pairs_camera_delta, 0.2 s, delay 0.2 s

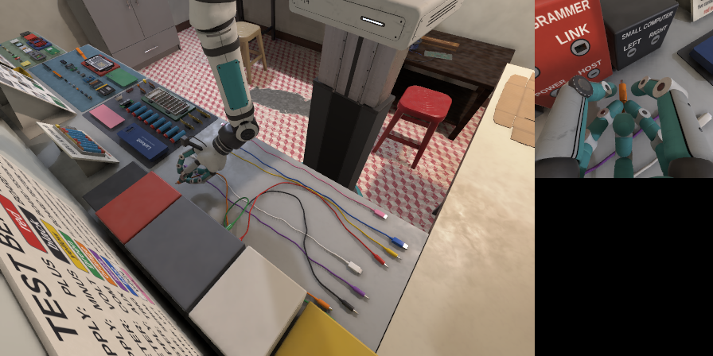R -247 -3 786, -73 57 38, 33 -20 92, 23, tips 0 -29 146, 28 -9 147, 5 6 146, 12 -17 93, -8 -3 146. Base. Camera 669, -3 -60 -80

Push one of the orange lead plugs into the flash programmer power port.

position x=+26 y=+18 z=-14 rotation rx=-1.1 ry=-11.1 rz=-14.2 grip=-2 thumb thumb_x=+0 thumb_y=+0 thumb_z=+0 index index_x=+0 index_y=+0 index_z=+0 middle middle_x=-2 middle_y=-1 middle_z=-1 ring ring_x=+0 ring_y=+0 ring_z=+0 little little_x=+2 little_y=+1 little_z=-1
